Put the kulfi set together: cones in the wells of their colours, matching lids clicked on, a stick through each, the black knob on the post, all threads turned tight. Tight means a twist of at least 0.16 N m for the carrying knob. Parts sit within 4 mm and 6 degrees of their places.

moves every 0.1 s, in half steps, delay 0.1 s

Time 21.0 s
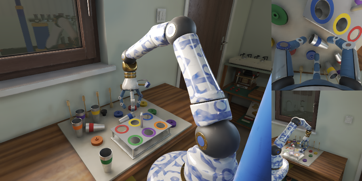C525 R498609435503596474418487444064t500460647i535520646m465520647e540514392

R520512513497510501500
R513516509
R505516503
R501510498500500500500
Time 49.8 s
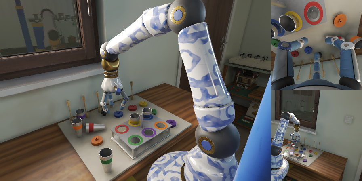C525 R472598415501600500400501509055t500464646i531518646m469518646e530506371

R395500517501482503500
R396500518501480503500
R401502518501482503500
R411502517502484501500
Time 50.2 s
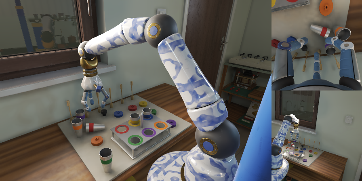C525 R449598419501600499400501494055t500464646i531518646m469518646e515518379

R430508511
R451512510
R475514504
R492514502
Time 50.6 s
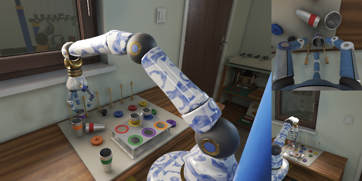C525 R436599421501600500401501489055t500464646i531518646m469518646e506528382

R499508502
hold
hold
R501500498
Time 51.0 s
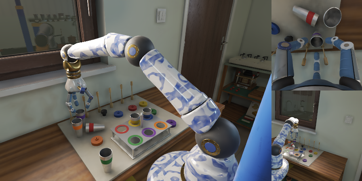C525 R435601422500600500401500489055t500464646i531518646m469518646e506528382

hold
hold
hold
R500508500
R500516500t500502500i499499500m502499500
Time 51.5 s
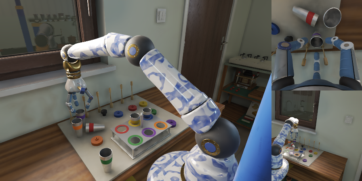C525 R435602421500600500401500489055t500464646i531518646m469518646e506528382

R499524502t500507500i497498500m504498500
R499526502t500509500
R500522500t500504501i497498501m504498501
R501516498t500503501i497498501m504498501
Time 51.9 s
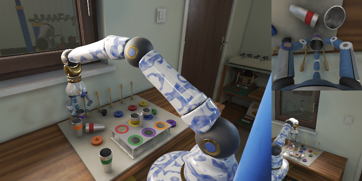C525 R435607422500600500401500489045t500472646i528516646m473516646e505529383

Ri496498500m504498500
Rt500503499m503498499
Rt500509497i490494496m510494496
Rt500511496i488493495m513492495
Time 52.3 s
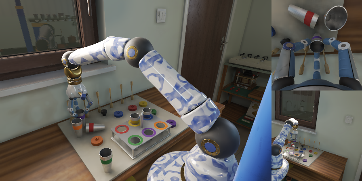C525 R435608421500600500401500489038t500474646i524514646m476514646e505529383

R500498500t500509497i489494496m511493496
R500488500t500507498i491495497m509494497
R502472501t500506498i492496498m508495497
R511450497t500505498i494497498m507496497
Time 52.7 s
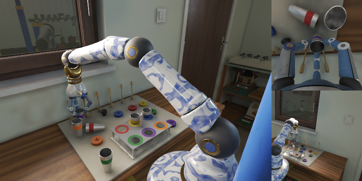C525 R435605421500600500401500489037t500474646i524514646m477513646e506528383

R523430492t500505499i495497499m506497498
R543422485t500504499i496498499m504497499
R560424478t500503499m504498499
R576434471500508500500t500502499i497499499m503498499
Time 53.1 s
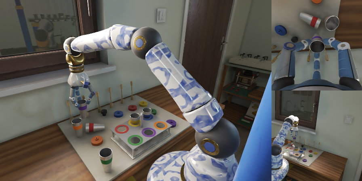C525 R444590419500600500401500489038t500474647i524514646m477514647e514518378

R584444469498516499500i498499499m502498499
R591454468498522499500t500501499
R594462467499526497500i499499499m501499499
R595466465499526497500t500503499i497499499m503498499
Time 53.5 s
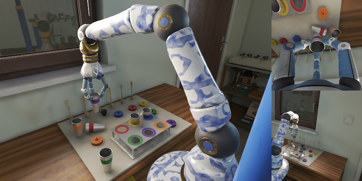C525 R463580412499600501400499504039t500473646i525514646m476514647e531504367

R596470464498522499500t500506499i493497498m507496498
R599474466498520499500t500509497i489494496m511494495
R599476466499520497500t500510497i488493496m513493495
R597480465499522497500t500507498i491495497m510494496
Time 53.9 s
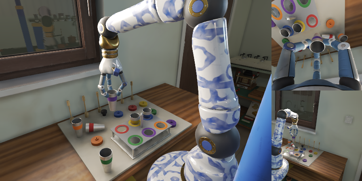C525 R483574404499600501402499520036t500475646i524514646m477514646e546496353

R599482466499522497500t500505499i494496498m507496498
R600486464498526499500t500503499i495497499m505497499
R600494464498528499500t500503499i497498499m503498499
R595512465499518497500t500502499i497499499m503498499
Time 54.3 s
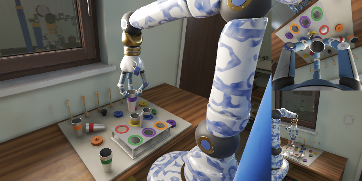C525 R505571396499600501407499538038t500474647i524514647m477514647e560494337

R585534470i498499499m502499499
R554560482t500501499i498500499
R522576494i499500499m501499499
R504572500i498499499
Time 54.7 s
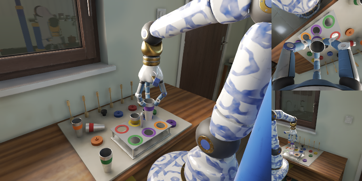C525 R517583392500600500408500540039t500474646i525515646m476514647e565495331

R502558501t500504499i495497498m505497498
R500538500t500507498i491494497m510494497
R500520500t500511496i487492495m514492494
R500510500t500510497i488493496m512493495
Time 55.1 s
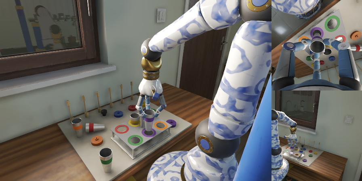C525 R517592392500600500408500540036t500475646i524513646m478513646e563495334

Rt500508497i490495497m510494496
R500500500t500506498i492496498m508495497
Rt500505498i494497498m506496498
Rt500503499i495498499m504497499
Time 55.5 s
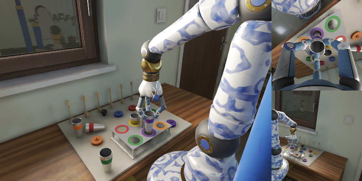C525 R517592392500600500408500540037t500475646i524514646m478514646e563495334

Ri496499499m503498499
Rt500502499i497499499m503498499
Ri498499499m502498499
R500500500t500501500m502499499
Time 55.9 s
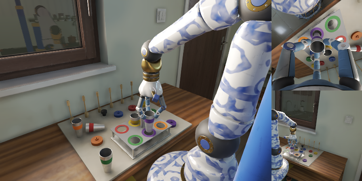C525 R517592392500600500408500540038t500474646i524514646m477514647e563495334

R500508500t500502500i497498499m504498499
R500520500t500505499i494496498m507496498
R500536500
R501546498t500504498i495498498m505497498
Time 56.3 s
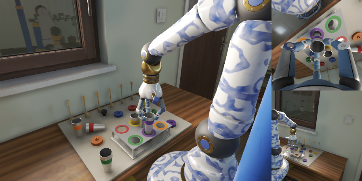C525 R517597392500600500408500540037t500474647i524514646m477514647e561494336

R500546500t500503499i496499499m503498499
R500538500t500502499i497499499m502499499
R500526500t500501500i498499500
R500516500i499499500m502499500
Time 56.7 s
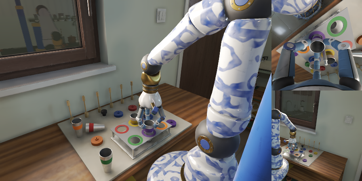C525 R517605392500600500408500540038t500474646i524514646m476514647e558494340

R500508500t500501500i499500500m501499500
R500504500t500500499i500500499m499500500
Rt500499500i501501500
Rt500498500i502501500m498501500
Rt500497500i502501500
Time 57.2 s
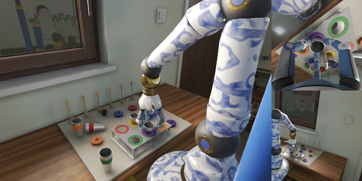C525 R517606392500600500408500540040t500473647i525515646m475514647e558494341

R500500500t500493500i505503500m495503500
Rt500493500i505503500m494503500
Rt500494500i504502500
hold
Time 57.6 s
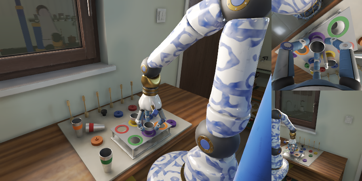C525 R517606392500600500408500540052t500466647i530518646m471517647e558494341

R500498500
R500488500
R500476500
R497454496
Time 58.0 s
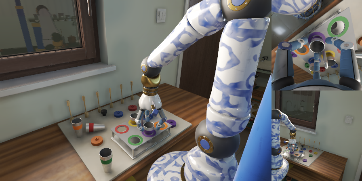C525 R517605392500600500408500540056t500464647i531518646m469518647e559494339

R490434490
R476430478500496500500
R460440464498490499500
R448462453498480499500
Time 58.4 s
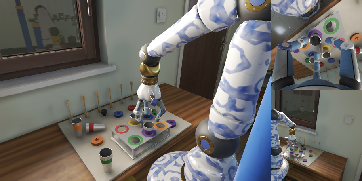C525 R513592388500600501408500538056t500464647i531518646m469518647e563495333

R442480447500472500500
R435492439499470502500
R429498433497470501500
R426500432497470501500
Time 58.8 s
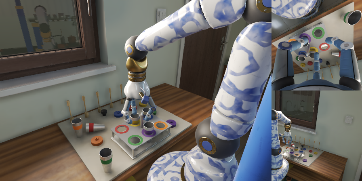C525 R500588376500600501402500519056t500464647i531518646m469518647e562495334

R425502433499470502500
R430504436499468502500
R438510443499468502500
R448526453499478502500
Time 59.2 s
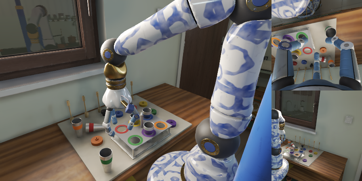C525 R485588362501600500400501496056t500464647i531518646m469518647e555494339

R460542464499490502500
R477550480
R492548493
R500536500
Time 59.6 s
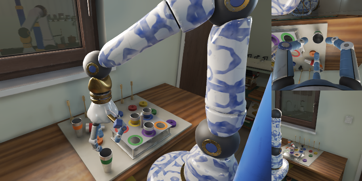C525 R477597356500600500401500489056t500464647i531518646m469518647e547495344

R502520501
R502510501
hold
hold
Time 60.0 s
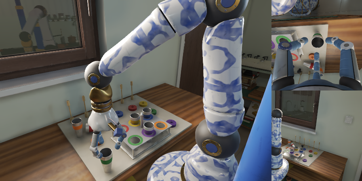C525 R477601356500600500401500489056t500464647i531518646m469518647e546495345

hold
hold
R498506499
R496514498t500503500i498499500m503498500
R496522500t500505500i496498500m505497500
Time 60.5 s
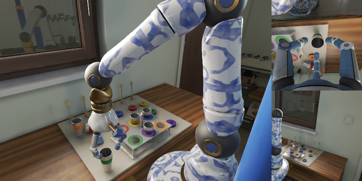C525 R477603356500600500401500489055t500464647i531518646m469518647e545496346

R497526501t500505500
R498522499t500505500i496498500m505497500
R500514500t500505500i496498500m504498500
Ri496498500
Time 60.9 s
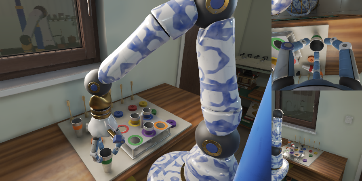C525 R477607355500600500401500489043t500471647i526516646m475514647e542496348

Rt500503499i496497499m505497498
Rt500510496i488493495m514492494
Rt500516494i481489491m521488490
R500498500t500513495i484491493m516491493
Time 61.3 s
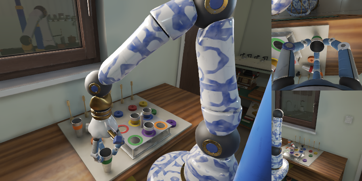C525 R477608356500600500401500489036t500474646i524514646m478513646e542496348

R500488500t500511496i486492494m515492494
R502474501t500510496i487493495m513492494
R511456509t500509497i488493496m512493495
R522440522t500508497i489494496m511493495
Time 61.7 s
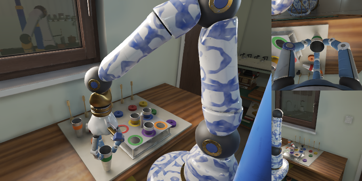C525 R478602356499600500401500489036t500474646i524514646m478513646e546495345

R542438539i490494496
R557446554t500507497m510494496
R565458564t500507498i491495497
R568468567m509495497
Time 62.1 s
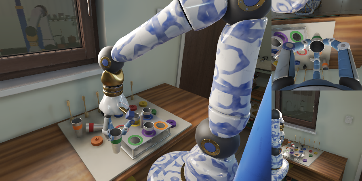C525 R489590367499600500401499489036t500474646i524514646m478513646e558494337

R567476565
R562484557
R544504540t500506498i492495497m508495497
R524524522t500505498i493496497m507496497
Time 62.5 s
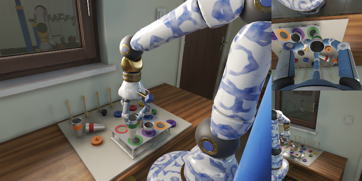C525 R501588379499600500401499489037t500474646i524514646m478513646e563495334

R508526511i494497498
R503518504t500504499i495497498m506496498
R500510500t500505499i494496498
Rt500506498i493496497m508496497
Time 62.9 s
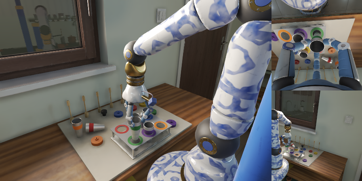C525 R502592380500600500401500489037t500473646i524514646m477513646e561495335

hold
R500500500t500505498i494497498m507496498
Rm506496498
hold
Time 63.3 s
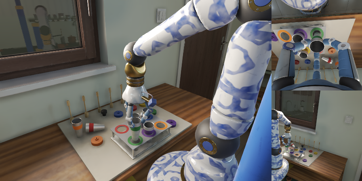C525 R502592380500600500401500489037t500473646i524514646m477513647e561495335

hold
R500510500i494496498m507496497
R499520502
R499536502
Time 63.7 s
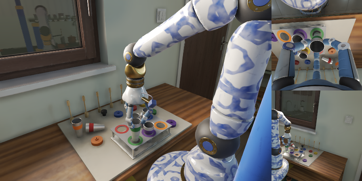C525 R502594380500600500401500489037t500473646i524514646m477513646e560494336

R501546503t500506498
R500546500i493496498m508496497
R500538500
R500526500m508495497
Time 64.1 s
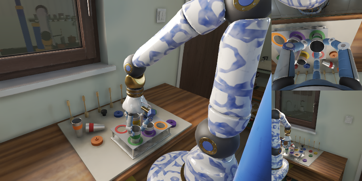C525 R502604380500600500401500489037t500473646i524514646m478513646e556494341

R500516500t500505498i494497498m506496498
R500508500t500502499i498499499m502499499
R500504500t500499500i501500500m500501500
Rt500499500i501501500m499501500
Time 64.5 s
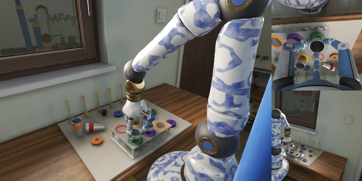C525 R502606380500600500401500489039t500472646i525514646m477514647e555494342

Rt500498500i502501500m498501500
Rt500497500i502501500m498501500
Rt500494500i505503500m494503500
Rt500494500m494504500
Rt500495500
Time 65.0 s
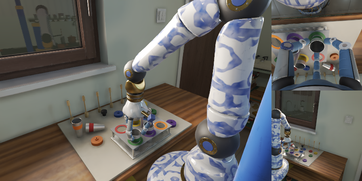C525 R502606380500600500401500489050t500467646i529517646m472516647e555494342

Ri502501500m497502500
R500498500
R500488500
R496476503
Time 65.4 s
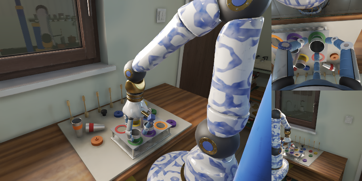C525 R502605380500600500401500489055t500464646i531518646m469518647e556494341

R474466511
R446464518
R422474525498498499500
R406484530498496499500
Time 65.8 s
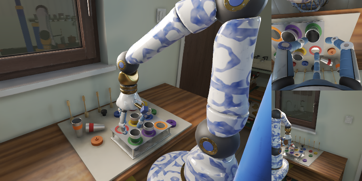C525 R492599384500600500401500488055t500464646i531518646m469518647e551495346

R399492533500494500500
R399496533
R397498532501496503500e436528563
R397500534501494503500
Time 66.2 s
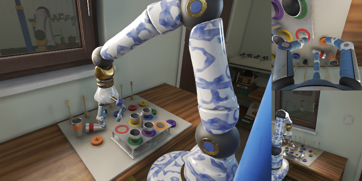C525 R470597391501600500401501485055t500464646i531518646m469518647e536500359

R398500535501494503500
R399500533
R405500532501496503500
R413502529501496503500
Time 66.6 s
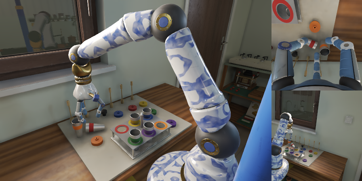C525 R449597398501600499402501482055t500464646i531518646m469518647e521510370

R430508523
R452512517
R476514507
R492514502
